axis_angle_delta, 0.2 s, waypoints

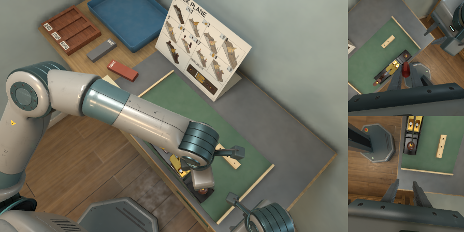R 435 -389 192, 0 0 -100, 97 -26 0, 48. L 472 -212 296, 3 -13 -99, -74 -67 7, 24. Base. Camera 324 -221 1012, 32 23 -92, 57 -82 0

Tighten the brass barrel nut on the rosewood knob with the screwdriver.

right position: 0.0 0.0 0.0
left position: -0.2 0.2 -0.1; rotation: 0.83 0.53 -0.16 0.1; gripper: 0.0
